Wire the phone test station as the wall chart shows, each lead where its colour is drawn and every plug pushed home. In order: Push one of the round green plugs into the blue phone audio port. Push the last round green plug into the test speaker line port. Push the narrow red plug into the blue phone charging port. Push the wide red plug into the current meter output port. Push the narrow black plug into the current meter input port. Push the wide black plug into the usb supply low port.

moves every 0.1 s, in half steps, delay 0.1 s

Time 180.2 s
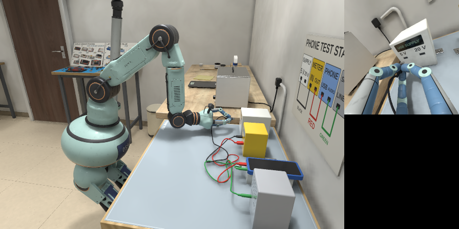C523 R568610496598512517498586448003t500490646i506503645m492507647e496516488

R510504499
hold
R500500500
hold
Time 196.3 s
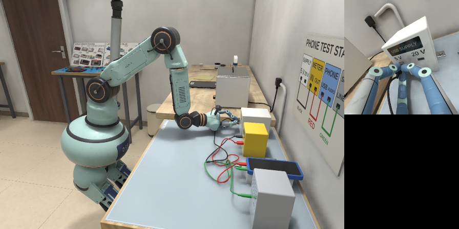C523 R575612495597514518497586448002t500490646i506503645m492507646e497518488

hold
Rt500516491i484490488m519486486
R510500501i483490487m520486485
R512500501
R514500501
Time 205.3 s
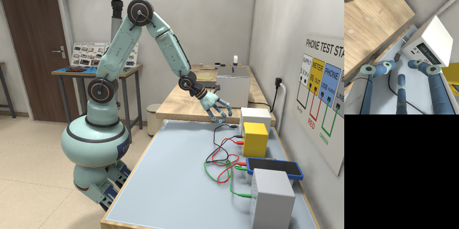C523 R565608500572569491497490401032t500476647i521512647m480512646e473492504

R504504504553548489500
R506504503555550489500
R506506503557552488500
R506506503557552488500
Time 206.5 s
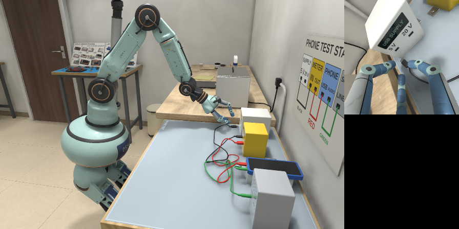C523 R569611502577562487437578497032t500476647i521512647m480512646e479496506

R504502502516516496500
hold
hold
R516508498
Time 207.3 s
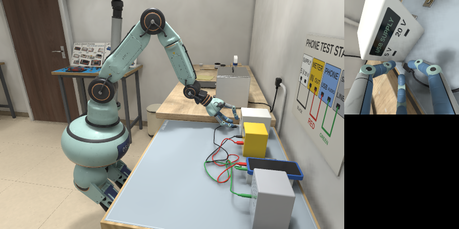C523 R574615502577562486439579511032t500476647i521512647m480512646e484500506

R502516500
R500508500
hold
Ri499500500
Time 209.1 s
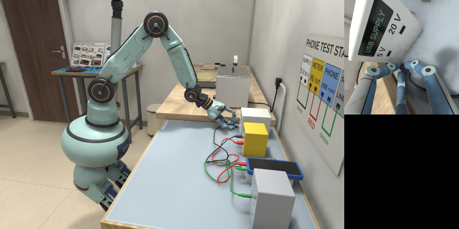C523 R575619502578561486439579511016t500485646i515507648m486507647e487503506

Ri495501499
Rm504501499
R502498500
R500492500i494502498
R498484500
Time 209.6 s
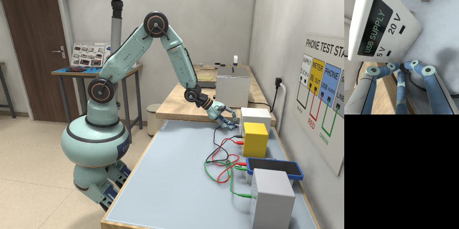C523 R575619502578562486439579511016t500485646i515507648m486507647e487503506

R494480501m505500498
R490478501i494499498
R488478499
R488480499i494499497m506500497
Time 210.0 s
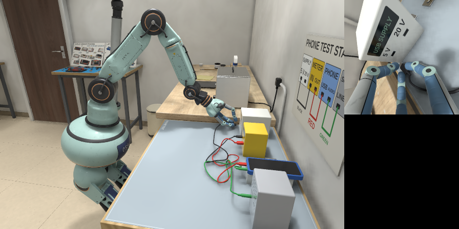C523 R574615502578562486439579511016t500485646i514509647m486508648e484500506

R490486497i494498497
Rm507499497
hold
Rm508499497
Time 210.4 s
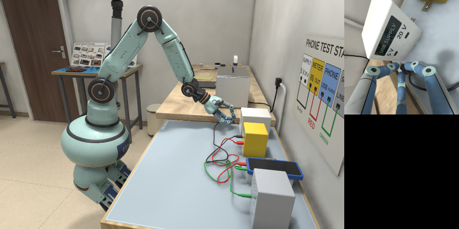C523 R572612501578562486439579511016t500485646i513508647m485508647e481498506

hold
hold
R498498500488494505500i493499498m508498497
R494498499477490510500
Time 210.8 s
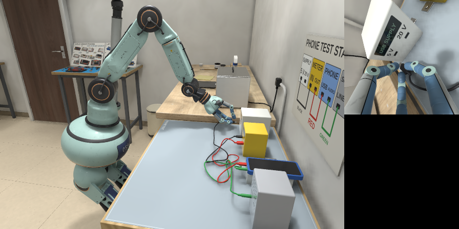C523 R572612501578562486439579511016t500485646i514508647m486509647e481498506

R492498497467486513500m509498497
R492498497461482516500i493498497m509498497
R492498499454480519500
R490500499448478519500m509497496
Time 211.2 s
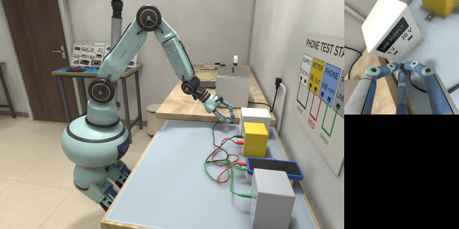C523 R570612501573565479432572486015t500485646i514508647m486508647e480497507

R488504501444476522500
R488506499442476524500i495500498m506498497
R488508501440476524500
R488510503438474524500
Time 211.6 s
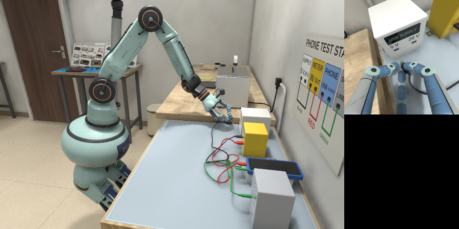C523 R568612500568565465428547449012t500485646i512506646m488507647e481498511

R490512503438474524500i496501499m506498497
R492512501442474524500m505498497
R492514503444476522500
R494512503448478519500
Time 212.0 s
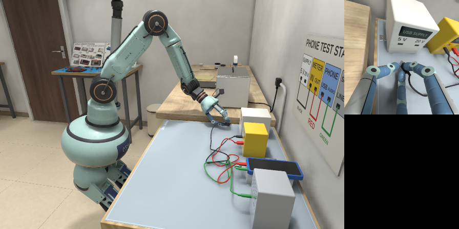C523 R565614500565557450437504422012t500485646i512507646m488507646e486502517

R496512502457482516500m505500498
R496512500469488511500i497500499
R498510500484494506500
R500508500m505501498
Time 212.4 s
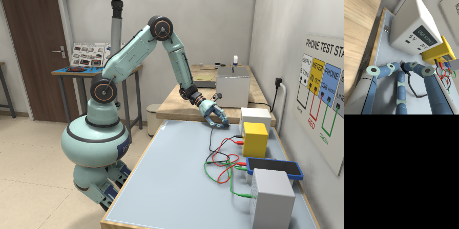C523 R564617500566548442450470419012t500485646i512507646m488506646e491508521

R500506500i497500499
Rm504501498
Ri498500499
hold
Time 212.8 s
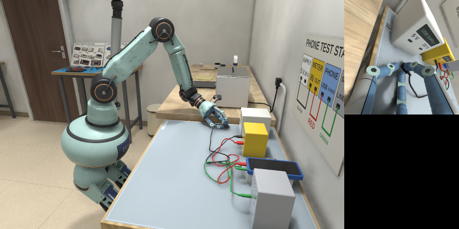C523 R564618500566547441450469419013t500485646i512508646m488507646e492509521

hold
Rt500496500i501502499m500502499
Ri502502499
Ri502502500m499502500
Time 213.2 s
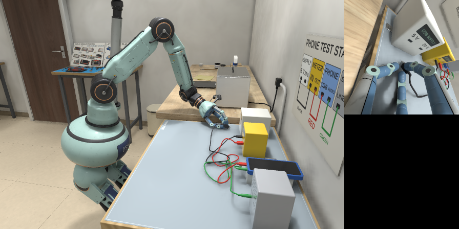C523 R564618500566547441450469419014t500484646i513508646m488508646e492509521

Ri502501500m498501500
R500500502i502500501m497500501
R498500504m497500501
R497498508
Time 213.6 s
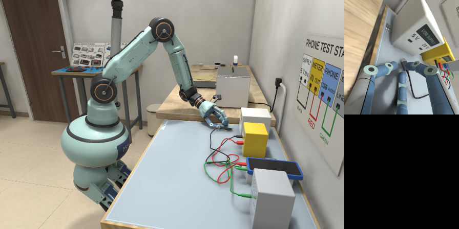C523 R564618500566547441450469419020t500481646i515510646m487510645e492509521

R493494511m497499501
R489486511498494502500
R485476508496480504500t500499501
R482470498497466506500
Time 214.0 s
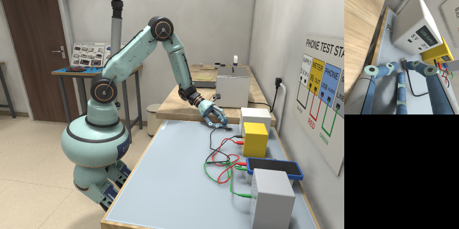C523 R563616501567547442452468418020t500483646i516510646m484509647e490507522

R476472484495462509500
R476478478495462509500
R478484478495464509500
R478490478495466509500
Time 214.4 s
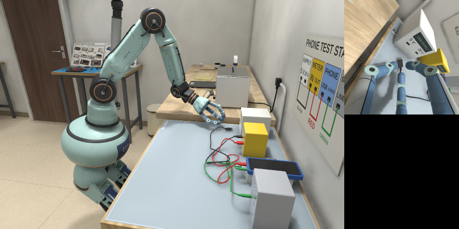C523 R559610500577550460477463410021t500482647i516510646m484509647e482498514

R482496478497468508500
R486500479497470506500
R490504485497474506500
R493506489499478506500
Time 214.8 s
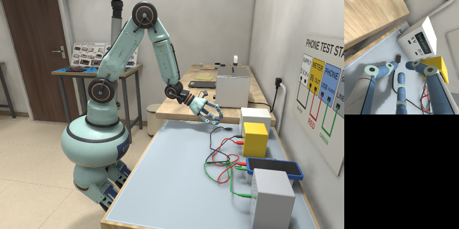C523 R555609496582553478502460409021t500482647i516510646m484509647e476494506

R495508492498482504500
R497506494498486502500
R500504498498492502500
hold
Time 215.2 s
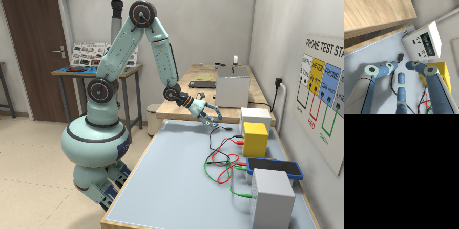C523 R554611495582556489516459410021t500482647i516510646m484509647e475494502

hold
R516500496510498497500t500498500i502501500m499501500
R533500491520494496500t500494500i505503500m495503500
R541504486524492496500
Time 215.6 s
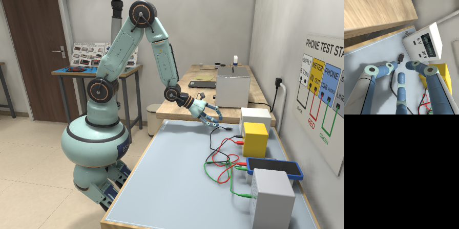C523 R555611495583556491517461410022t500481647i516510646m483509647e476494501

R541504486524492496500
R537506488522492496500
R531510491520494496500
R520518496512496499500
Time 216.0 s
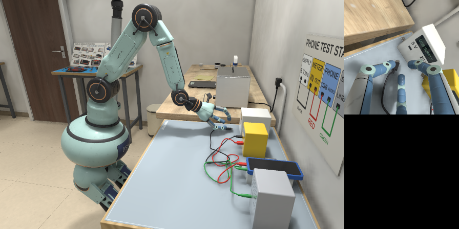C523 R564612492584553506521476405033t500476647i521512647m479512647e480498495

R510522499
R504520502
R502516502
R500510502
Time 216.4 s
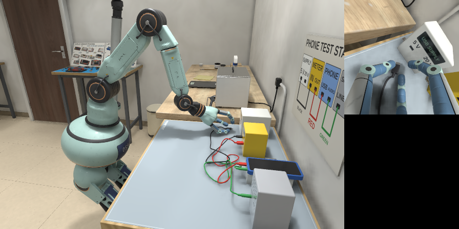C523 R567616492584553510523481405033t500476647i521512647m479512647e484502493

hold
hold
Rm495499501
Rm494499501
R504502502499498508500
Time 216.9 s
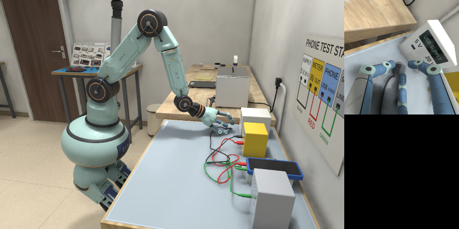C523 R566617492584553510523481405031t500476647i521512647m483513646e485502493

R504500504496496517500m493499502
R504500504496494517500m493499502
R502502502495496513500t500502500i499499500m497498501
Rt500505498i495497498m504496498
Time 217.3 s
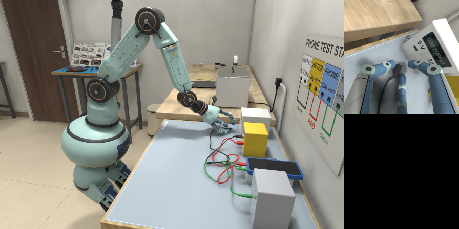C523 R567617492578561510528480406033t500476647i521512647m480513647e483500494

R498504500500500504500t500509497i490494496m509494496
R498504502t500514494i483490492m516490492
R498502502500500500500t500513495i485491492m515491492
R498502502498500498500t500515492i482489488m518489488
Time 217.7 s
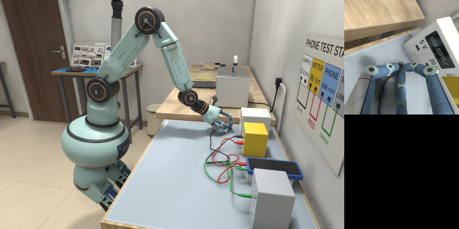C523 R567618493577563510528480406007t500487643i508505641m491506642e482500494

R498504502496500498500t500513493i488493492m514490491
R498504502494500497500t500513492m513489490
R498506504491500495500t500511494i492496495m511490493
R499506506485500493500t500513493i490494493m512489491
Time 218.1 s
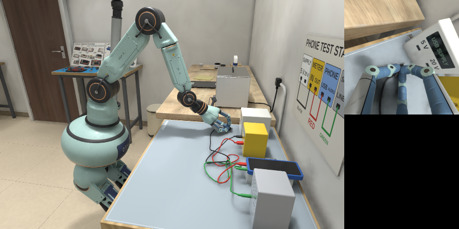C523 R566618493578562508528476407001t500488643i504502639m493506641e483500495

R499506506481500492500t500512493
R498506502487502493500i491495494m511489491
hold
Rt500511494m510489492
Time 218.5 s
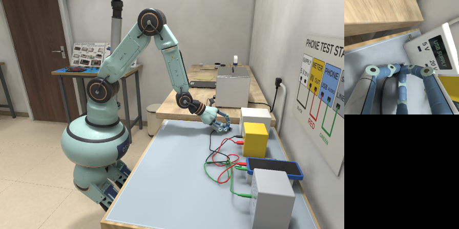C523 R566618493582558501526466410001t500488643i504502639m493506641e484501497

hold
Rt500508495i494497496m507492494
R502502500t500503499i498499499m503497499
R500500500498500500500t500499500i501501500m499501500
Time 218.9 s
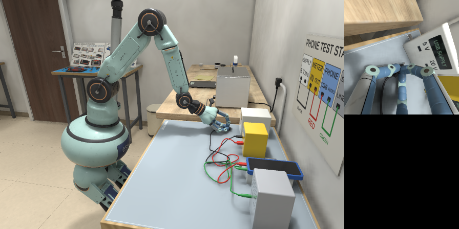C523 R566618493582558501526465410002t500488643i504502639m493506641e484501497

R500500502495506494500
R498500502491512489500
R496502502491514489500
R496502500491512491500
